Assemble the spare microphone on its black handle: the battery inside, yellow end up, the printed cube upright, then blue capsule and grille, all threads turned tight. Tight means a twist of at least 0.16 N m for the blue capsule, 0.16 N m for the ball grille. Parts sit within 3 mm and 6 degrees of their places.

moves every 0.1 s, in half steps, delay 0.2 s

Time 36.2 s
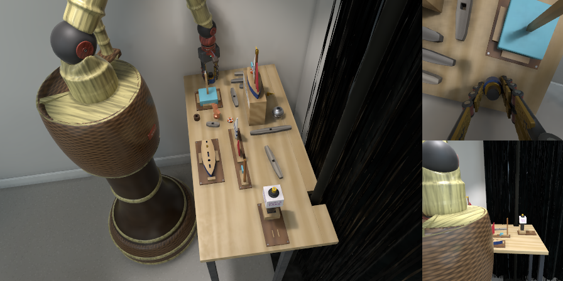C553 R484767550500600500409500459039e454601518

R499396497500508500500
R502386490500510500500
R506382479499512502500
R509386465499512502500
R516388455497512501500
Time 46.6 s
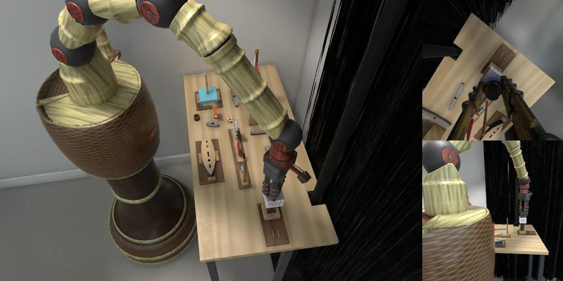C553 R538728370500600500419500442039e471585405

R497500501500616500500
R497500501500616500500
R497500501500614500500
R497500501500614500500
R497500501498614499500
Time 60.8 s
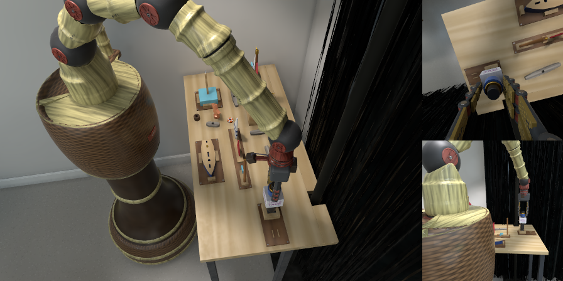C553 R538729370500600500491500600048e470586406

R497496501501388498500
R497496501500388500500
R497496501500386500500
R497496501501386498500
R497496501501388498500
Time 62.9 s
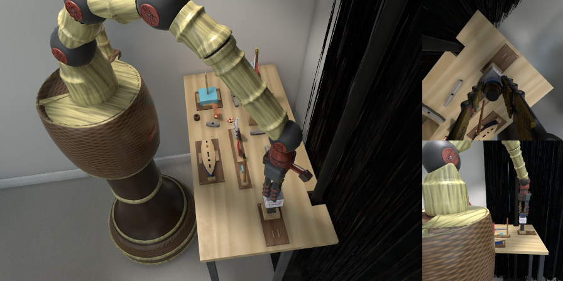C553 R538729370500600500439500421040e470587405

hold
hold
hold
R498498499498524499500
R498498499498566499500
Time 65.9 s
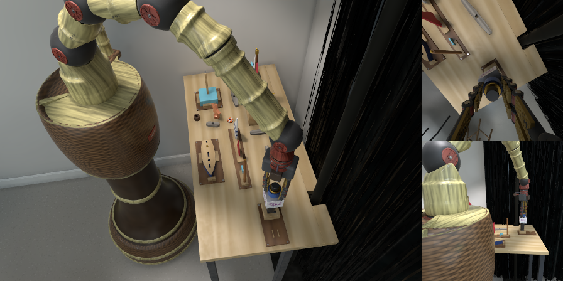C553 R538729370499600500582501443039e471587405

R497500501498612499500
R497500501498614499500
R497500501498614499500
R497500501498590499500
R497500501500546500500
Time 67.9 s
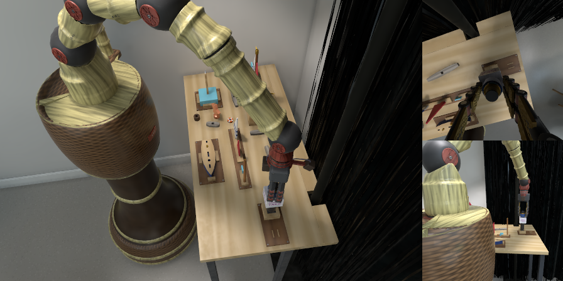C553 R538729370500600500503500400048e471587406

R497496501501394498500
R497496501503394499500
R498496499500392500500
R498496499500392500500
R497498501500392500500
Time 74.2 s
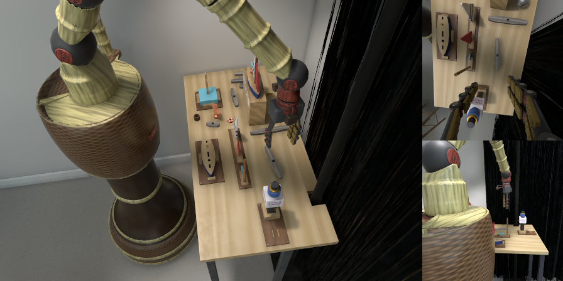C553 R546713413499600499592501540069e470574432

R521496616503430499500
R521498616503432499500
R521498616502432501500
R521498616502430501500
R522500614503430499500
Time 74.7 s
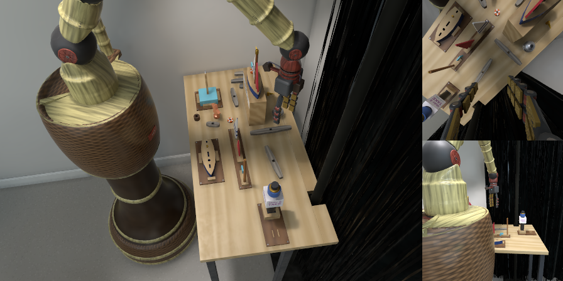C553 R553713443500600499551501586069e474575448

R518510608503430499500
R516522601503432499500
R514546589503432499500
R512568578503432499500
R509588564503430499500
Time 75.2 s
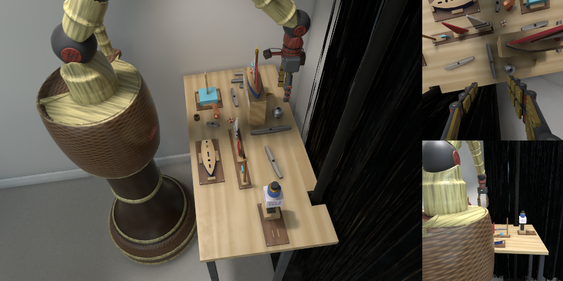C553 R558717471499600499492501600069e478582462

R507598552503430499500
R504598538503436499500
R501590524503446497500
R497574512501460496500
R497552501501474496500
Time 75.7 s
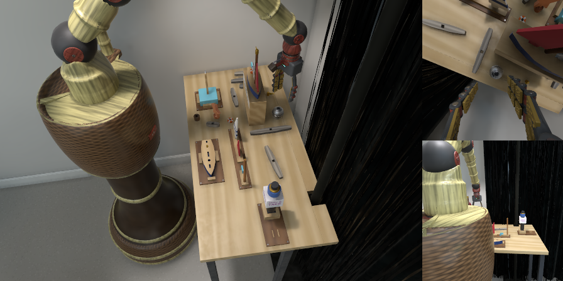C553 R562740486499600499438500578069e486601470

R498526499501488498500
R499508497
hold
Re514502503
hold
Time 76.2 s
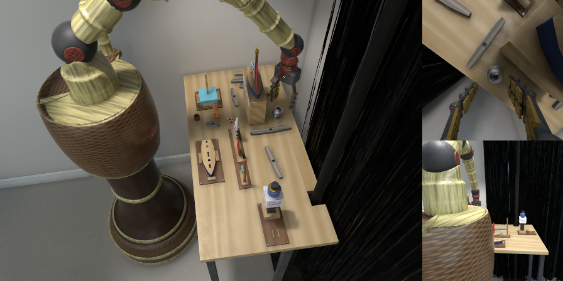C553 R562750487500600500426500567069e488607471

hold
hold
hold
hold
R495494496
hold
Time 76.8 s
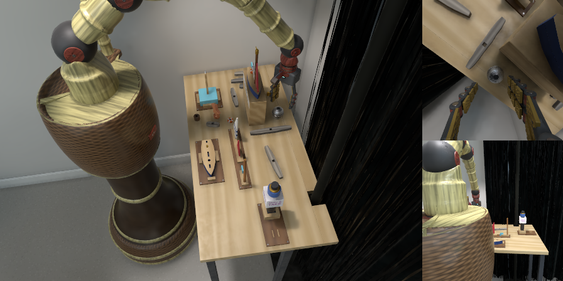C553 R562750487500600500426500567069e489606471

hold
hold
R492504499500498500493
R486516499
R480540496
R482556497
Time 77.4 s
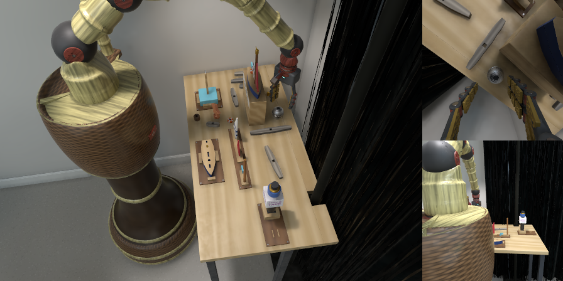C553 R561751487500600500425500567069e489607471

R486564497
R494556500
R496536499
R496516499
R498502499
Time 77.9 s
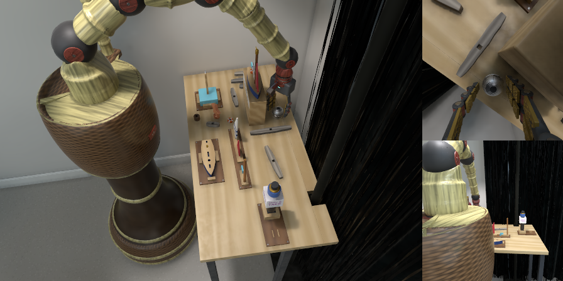C553 R558766487499600500425500567062e491617472

hold
R498496499
hold
hold
R496496499501500498460
R496496499501500498460
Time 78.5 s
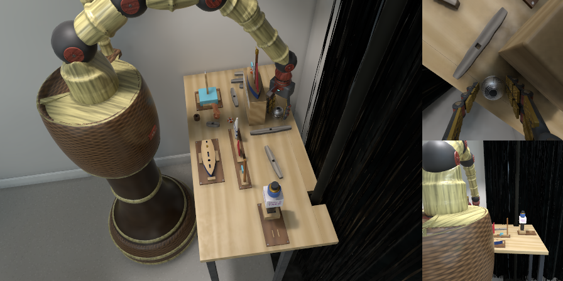C553 R558767487500600500425500567062e491618472

R496496499500500500460
hold
R498496499500500500460
R498496499500500500460
R498496499500500500490
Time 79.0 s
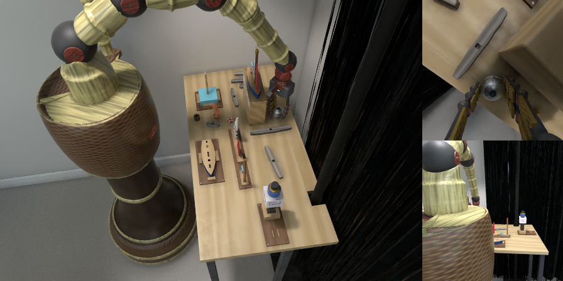C553 R558767487500600500425500567049e491618472

R496496499500500500490
R496496499500500500490
hold
R498490499
R498482499
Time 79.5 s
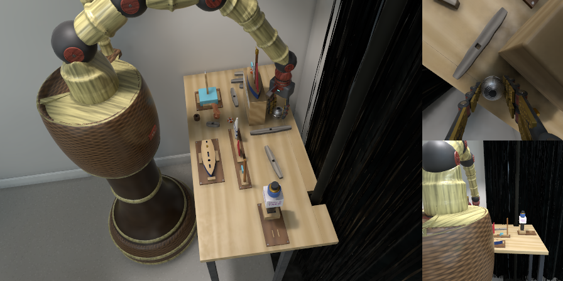C553 R558767487500600500425500567049e491618472

R498464499501496498500
R496442499501490498500
R498414499500482500500
R498392499499474502500
R500382496499470502500
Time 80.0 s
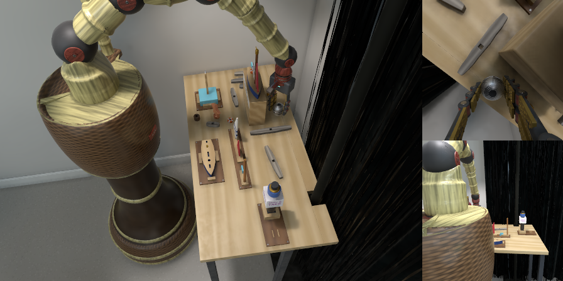C553 R558757487501600500421501562049e489608471

R495380490501466503500
R494380478501466503500
R494382465500464500500
R491388451500464500500
R487396439499464502500
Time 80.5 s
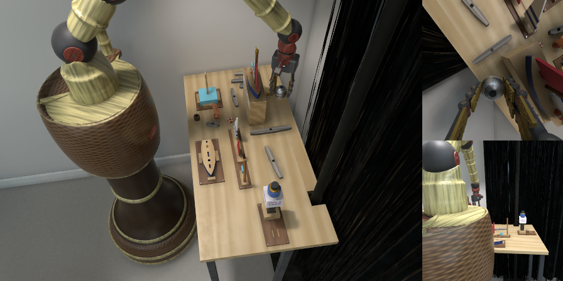C553 R558728483501600500407501537049e481587467

R484412425499466502500
R483432412499466502500
R482456398499464502500
R479476389500464500500
R476488381500464500500
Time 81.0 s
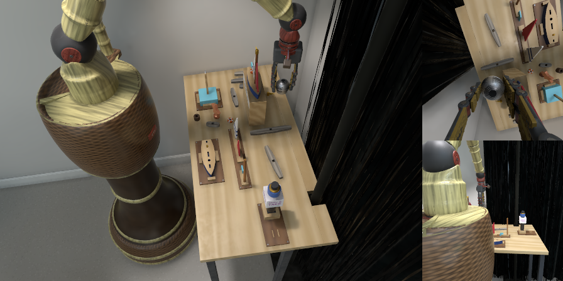C553 R554709464501600500400501506049e473572456

R477492379500466500500
R477494379500466500500
R477496379498466499500
R477496379498464499500
R476496381497464501500
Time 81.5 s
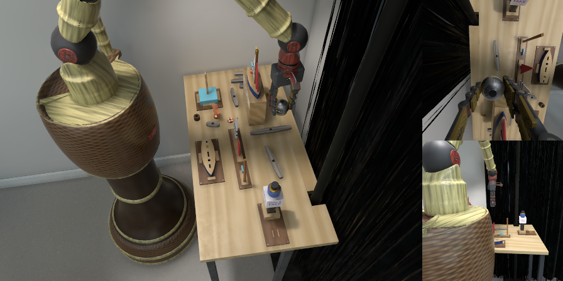C553 R549707434501600501403501476049e469569441

R474498380500466500500
R477498379500466500500
R477500379500466500500
R477498379498464499500
R476500381498464499500
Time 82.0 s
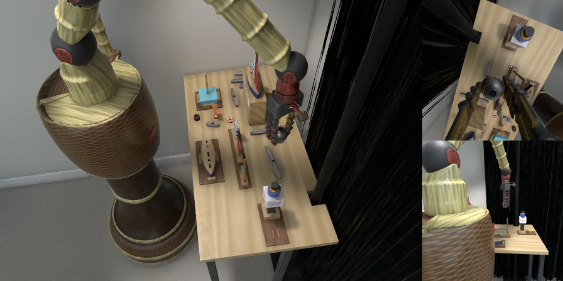C553 R543708403500600501415500447049e467570425

R478498382498466499500
R478506392498470499500
R482516409498474499500
R487526435498480499500
R491532462498488499500
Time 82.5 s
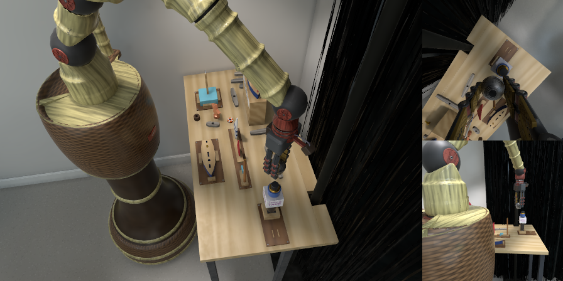C553 R538710375500600501433500425049e465574411

R496530483498494499500
R496522499
R499510502
hold
hold
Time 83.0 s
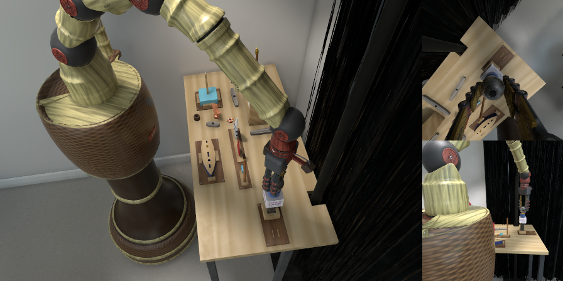C553 R537717370500600500438500421049e467579407

hold
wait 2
R499498504
Re512502496
hold
hold
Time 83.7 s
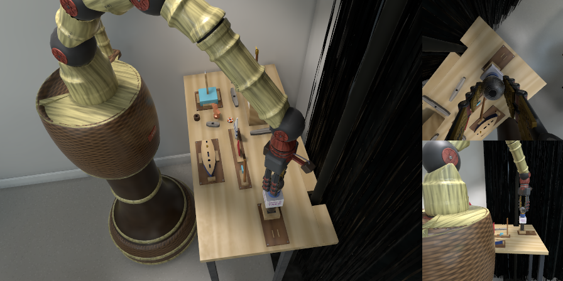C553 R537717370500600500438500421049e467579407

R497496501
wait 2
R499498502
R499502502
R497508501
R498508499
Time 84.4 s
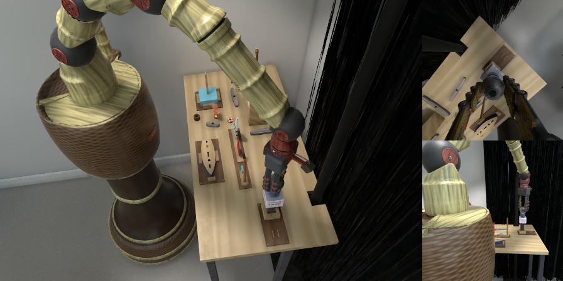C553 R538718370500600500438500421049e468579407

R498506499
R497502501
hold
hold
hold
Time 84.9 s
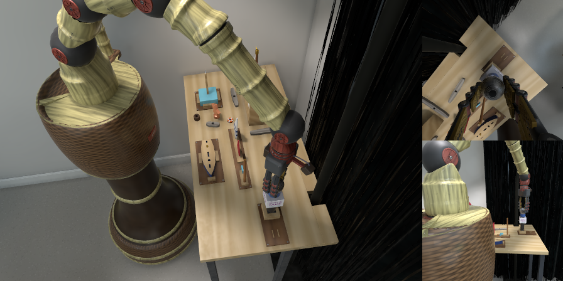C553 R538720370500600500438500421049e468580407

R497498501502544501500
R497498501502588501500
R497498501502612501500
R497498501500612500500
R497498501500612500500
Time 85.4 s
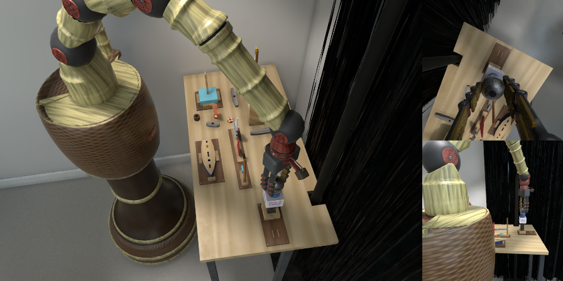C553 R538720370500600500409500459049e468580407

R499498502500612500500
R499498502500612500500
R499498502500612500500
R497498501500614500500
R498498499500614500500
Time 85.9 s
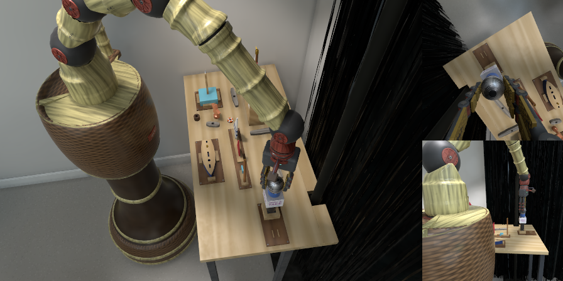C553 R538720370500600500416500554049e468580407

R498498499500612500500
R497498501499612502500
R497498501499612502500
R497498501499612502500
R497498501500612500500
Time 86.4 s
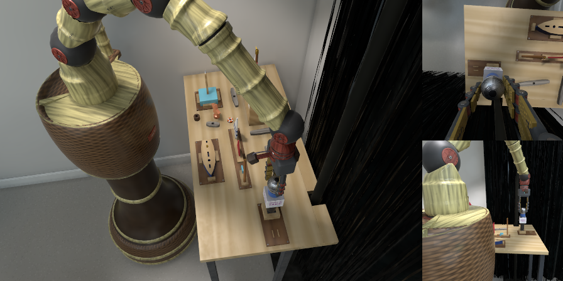C553 R538720370500600500499500600049e468580407

R497498501499614502500
R497498501499614502500
R497498501499612502500
R497498501499612502500
R497498501499612502500
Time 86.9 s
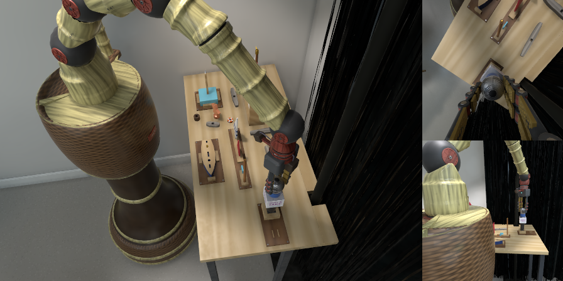C553 R538720370500600500583500556049e468580407

R496498500499612502500
R496498500499612502500
R496498500499614502500
R497498501501614503500
R497498501501612503500
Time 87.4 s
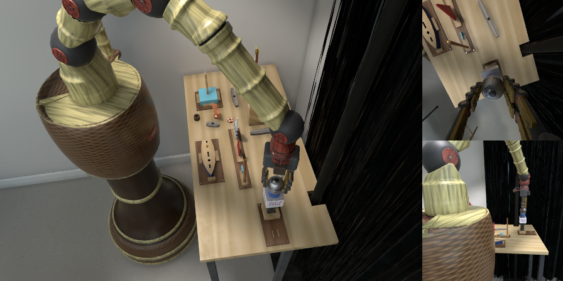C553 R538720370500600500592500462049e468580407

R497498501501612503500
R497498501501612503500
R497498503501614503500
R497498503501614503500
R497498503501606503500
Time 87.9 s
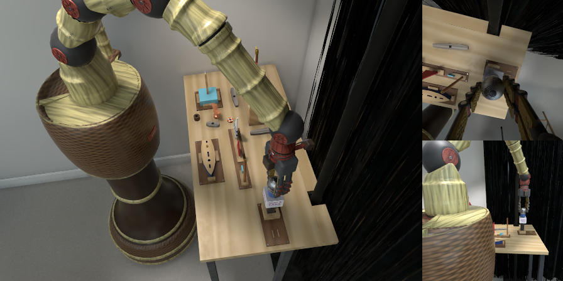C553 R538720370500600500519500402049e468580407

R497498501501568503500
R497498501502528501500
hold
hold
R499498502502500501510
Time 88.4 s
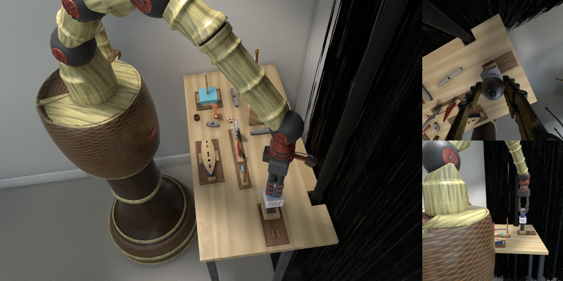C553 R538720370500600500469500405049e468580407

hold
hold
hold
hold
hold
R497496501500492500500
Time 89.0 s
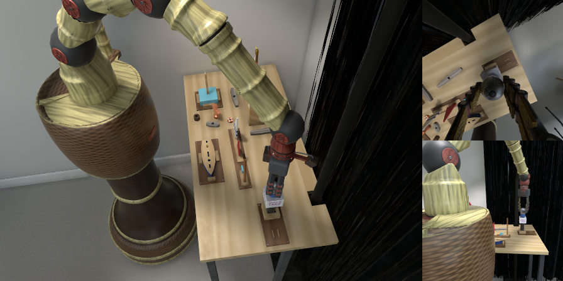C553 R538720370500600500469500405055e468581407

R497496501500456500500
R497496501501416498500
R497494501501392498500
R497494501501386498500
R497494501501386498500
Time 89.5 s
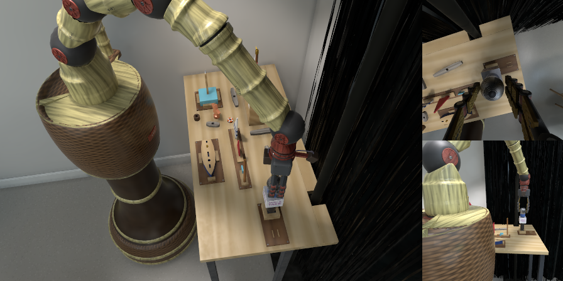C553 R538720370500600500507500400059e468580407

R498496499501388498500
R498496499501388498500
R498496499500388500500
R497496501500386500500
R497496501501386498500
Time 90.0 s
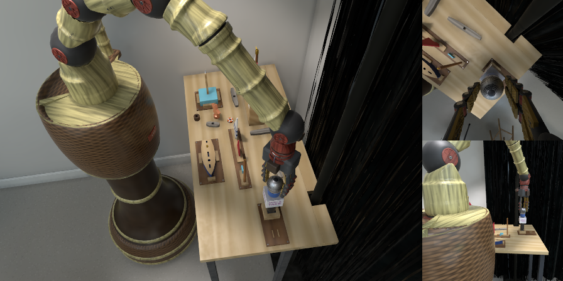C553 R538720370500600500587500451059e468580407

R497496501501388498500
R497496501501388498500
R497496501500388500500
R497498501500388500500
R500498500501388498500
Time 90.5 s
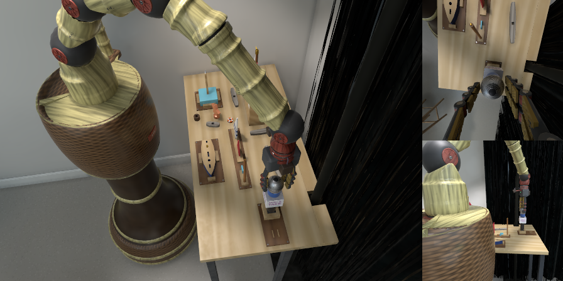C553 R538720370500600500589500546059e468580407

R499498502501386498500
R498496499501386498500
R497496501501388498500
R497496501501388498500
R497496501500388500500
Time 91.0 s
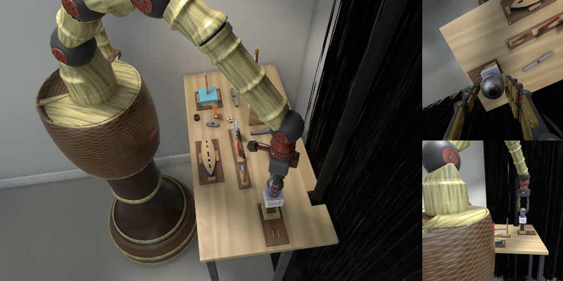C553 R538720370500600500509500600059e468580407

R497496501500388500500
R497496501501388498500
R497496501501386498500
R497496501501386498500
R497496501501388498500
